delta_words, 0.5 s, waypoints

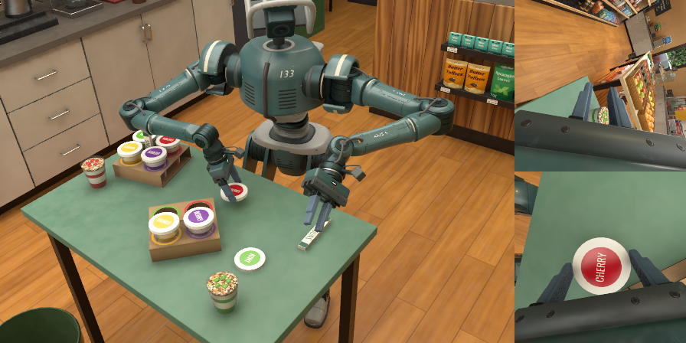R -131 991 1293, 33 94 -5, -13 0 -99, 87. L 85 810 909, -38 41 -83, -73 -69 -1, 24. Base. Camera 1048, -4 58 81, 100 6 0

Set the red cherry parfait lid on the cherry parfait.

R left 103 up 88 away 44 cw 23 close 3 L right 0 B500500500
